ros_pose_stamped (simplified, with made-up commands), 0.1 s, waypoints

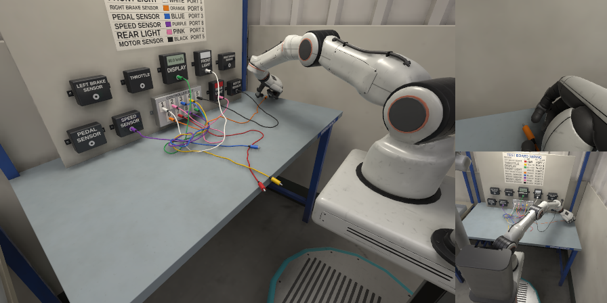R 773 -550 13, 44 -26 -86, -51 -86 0, 20, tips 24 37 154, 24 96 157, 9 62 105, -14 57 94, -30 55 85. Base. Camera 86 584 422, 57 -64 -52, -76 -65 -2
pose: {position: {x: 0.7732, y: -0.5498, z: 0.0128}, orientation: {x: 0.932, y: -0.252, z: 0.253, w: 0.070}}
gripper: {position: 0.0200}
thumb: {thumb_x: 0.0236, thumb_y: 0.0375, thumb_z: 0.1542}
index: {index_x: 0.0241, index_y: 0.0958, index_z: 0.1566}
middle: {middle_x: 0.0088, middle_y: 0.0618, middle_z: 0.1055}
ring: {ring_x: -0.0141, ring_y: 0.0570, ring_z: 0.0935}
little: {little_x: -0.0301, little_y: 0.0553, little_z: 0.0848}
base: {forward: 0.0000, left: 0.0000, turn_left: 0.000}

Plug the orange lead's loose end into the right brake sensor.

pose: {position: {x: 0.7761, y: -0.5524, z: 0.0032}, orientation: {x: 0.930, y: -0.256, z: 0.255, w: 0.073}}
gripper: {position: 0.0202}
thumb: {thumb_x: 0.0236, thumb_y: 0.0373, thumb_z: 0.1542}
index: {index_x: 0.0240, index_y: 0.0956, index_z: 0.1563}
middle: {middle_x: 0.0087, middle_y: 0.0622, middle_z: 0.1046}
ring: {ring_x: -0.0142, ring_y: 0.0571, ring_z: 0.0933}
little: {little_x: -0.0304, little_y: 0.0553, little_z: 0.0850}
base: {forward: 0.0000, left: 0.0001, turn_left: 0.000}
